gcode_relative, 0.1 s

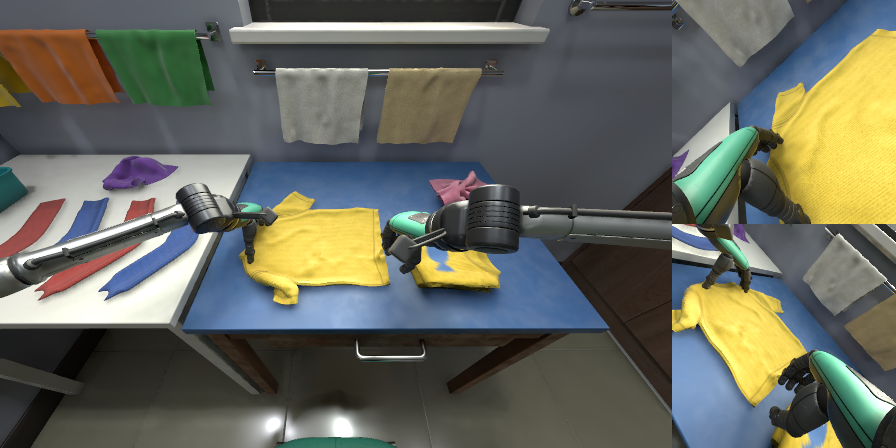R 465 -121 832, 0 1 -100, 92 38 0, 32, tips 15 24 124, 21 70 125, 4 70 125, -13 71 121, -28 73 110. L 573 192 765, 0 0 -100, -100 9 0, 96, tips 15 12 123, 21 -106 124, 3 -107 125, -13 -107 122, -28 -103 103. Base. Head 0 33. Camera 182 0 1217, 70 0 -71, 0 -100 0

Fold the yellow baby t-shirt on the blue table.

T1 G91 G1 X0.0 Y0.0 Z0.0 A0.0 B-0.1 C-0.1 S31.3
T2 G91 G1 X0.0 Y0.3 Z0.0
T2 M100 (middle) 1.2 0.8 0.2
